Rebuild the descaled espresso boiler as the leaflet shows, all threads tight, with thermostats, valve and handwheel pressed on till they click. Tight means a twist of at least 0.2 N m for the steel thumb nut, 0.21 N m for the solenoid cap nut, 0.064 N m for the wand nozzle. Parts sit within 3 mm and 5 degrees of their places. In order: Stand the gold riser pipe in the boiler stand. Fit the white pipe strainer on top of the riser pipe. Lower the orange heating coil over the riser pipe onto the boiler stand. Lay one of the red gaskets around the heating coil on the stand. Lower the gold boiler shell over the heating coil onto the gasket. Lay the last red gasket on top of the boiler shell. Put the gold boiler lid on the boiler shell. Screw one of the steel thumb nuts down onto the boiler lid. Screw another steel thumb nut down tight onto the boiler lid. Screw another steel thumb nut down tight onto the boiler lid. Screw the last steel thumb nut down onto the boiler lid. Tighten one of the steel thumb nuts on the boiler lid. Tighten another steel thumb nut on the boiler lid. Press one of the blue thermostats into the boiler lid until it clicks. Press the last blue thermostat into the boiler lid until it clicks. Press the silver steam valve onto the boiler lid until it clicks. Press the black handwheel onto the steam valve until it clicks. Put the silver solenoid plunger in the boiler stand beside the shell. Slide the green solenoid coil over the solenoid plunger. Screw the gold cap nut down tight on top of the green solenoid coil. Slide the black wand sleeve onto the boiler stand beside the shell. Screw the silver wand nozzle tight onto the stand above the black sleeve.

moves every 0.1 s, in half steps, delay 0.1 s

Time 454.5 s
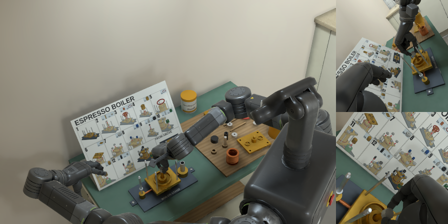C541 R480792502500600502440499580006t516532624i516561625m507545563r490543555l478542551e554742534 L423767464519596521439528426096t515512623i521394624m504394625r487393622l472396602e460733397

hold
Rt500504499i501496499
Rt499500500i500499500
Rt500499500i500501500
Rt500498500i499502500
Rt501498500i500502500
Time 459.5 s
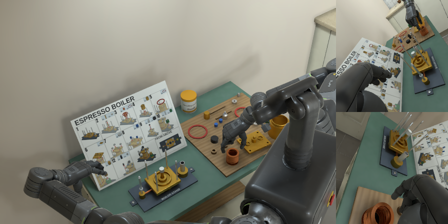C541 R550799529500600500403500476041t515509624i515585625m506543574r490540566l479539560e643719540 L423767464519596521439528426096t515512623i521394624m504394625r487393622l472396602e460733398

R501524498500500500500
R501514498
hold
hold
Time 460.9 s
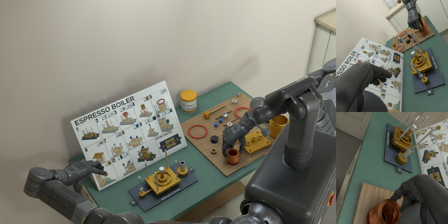C541 R550805529500600500403500475031t515515624i515577625m506543574r490540566l478539560e641720541 L423767464519596521439528426096t515512623i521394624m504394625r487393622l472396602e460733398

Rt501515498i501486498l501500497
R499490497m500500497r500500497l501501497
R499478497t501515498i502485498m500500497r500500497
R501468498m500500497r500500497l501500498
R501466498m500500497r500500497l500500498
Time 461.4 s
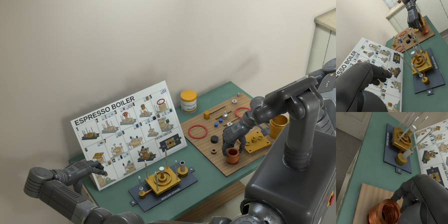C541 R550803529500600500403500475028t515517624i515576625m506544570r490540562l479540556e642720541 L423767464519596521439528426096t515512623i521394624m504394625r487393622l472396602e460733398

R499472497
R500484496m500500497r500501497l500500498
R502492497
R501496498m500500497r500501498l500501498
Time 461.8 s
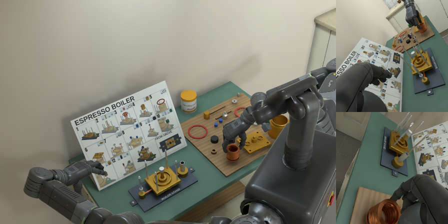C541 R550799529500600500403500475028t515517624i516576626m506544567r490540559l479540554e643719540 L423767464519596521439528426096t515512623i521394624m504394625r487393622l472396602e460733398

hold
Rm500501498r499501498
hold
R491492495500504500500m500501499r499501499l500501499
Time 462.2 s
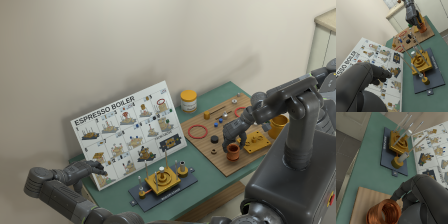C541 R550799529500600500403500475029t515517624i516576626m506544564r490541557l478541552e643718540 L423767464519596521439528426096t515512623i521394624m504394625r487393622l472396602e460733398

R478484490500510500500
R458470481500520500500
R436458471500530500500
R417446464502538501500
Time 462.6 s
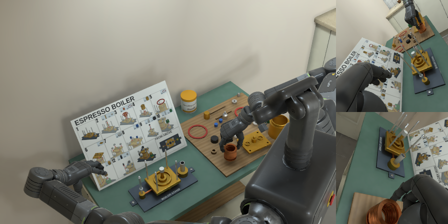C541 R546796528500600499402500482029t515517624i516575626m506545563r490542556l478542551e641720541 L423767464519596521439528426096t515512623i521394624m504394625r487393622l472396602e460733398

R407440461502544501500e408528537
R403438461500546500500e386526539
R403438461500548500500
R404438459499548502500
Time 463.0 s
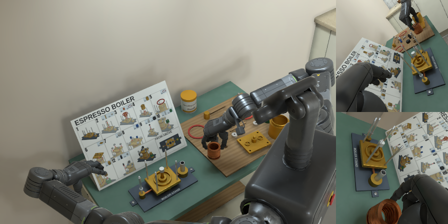C541 R527785521500600500401500511029t515517624i516575626m506545563r490542556l478542551e623725549 L423767464519596521439528426096t515512623i521394624m504394625r487393622l472396602e460733398

R405438460501548503500
R405440460502546501500
R405440460500546500500e334492480
R404440459500546500500e338482465
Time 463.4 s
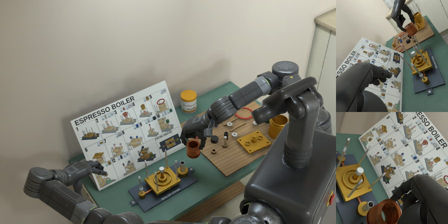C541 R507773513499600500410499543029t515517624i516576626m506545563r490542556l478542551e593729551 L423767464519596521439528426096t515512623i521394624m504394625r487393622l472396602e460733397

R404444459500548500500e348478452
R408472459500544500500e363492441
R417516464502540501500e389510439
R440564475502530501500e429534451
